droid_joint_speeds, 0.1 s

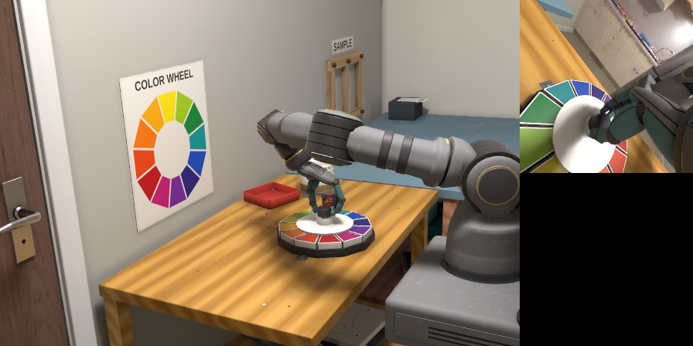R joints -24 74 -75 75 39 101 123, 437 -164 70, 0 0 -100, -98 -17 0, 30, tips 14 17 105, 18 59 106, 3 60 105. Torso joints 534. Base. Camera -119 1016 552, 50 -82 -29, -86 -51 -6

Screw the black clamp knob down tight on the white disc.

[-0.77, -0.34, -0.03, 0.98, -0.43, -1.43, -1.50, 0.46, -0.007, -0.015, 0.001, 0.000, 0.000, 0.000, 0.000, -0.009, 0.001, 0.000, 0.000, 0.000, 0.00]
